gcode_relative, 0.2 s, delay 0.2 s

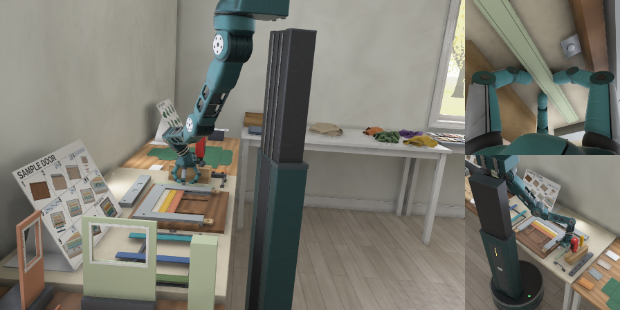R 164 -429 801, 0 0 -100, 96 29 0, 37, tips 0 -27 136, 24 14 136, -23 13 136. Base. Camera 366 1283 1379, -23 -94 -24, -97 22 7

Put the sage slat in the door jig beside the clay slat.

G91 G1 X1.6 Y5.3 Z21.3 A-0.1 B0.0 C0.5 S33.6
